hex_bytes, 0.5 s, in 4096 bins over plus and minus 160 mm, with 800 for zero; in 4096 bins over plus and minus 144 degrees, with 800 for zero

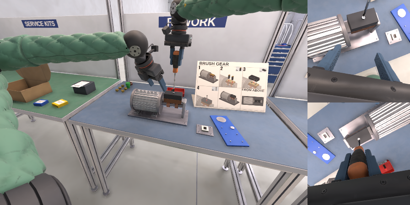R 105 141 643, -2 100 -3, -85 0 53, 29. L 18 225 561, 38 85 36, 68 0 -73, 75. Base. Camera 449, 0 49 87, 100 0 0

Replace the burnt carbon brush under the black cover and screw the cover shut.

7FF7FA800821800494FFF7FF8017FD800800800522800800800
